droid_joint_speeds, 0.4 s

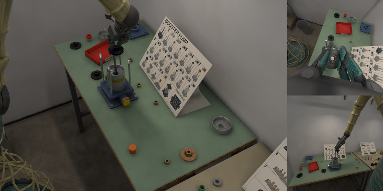R joints 154 3 -21 123 65 -47 47, 642 -288 327, 28 50 -82, 87 -50 -1, 20. Torso joints 704. Base. Camera -225 -954 1112, 60 36 -71, 52 -86 0

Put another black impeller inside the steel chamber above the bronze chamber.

[-0.05, -0.03, 0.10, -0.04, 0.07, 0.06, 0.04, 0.89, 0.000, 0.000, 0.000, 0.000]
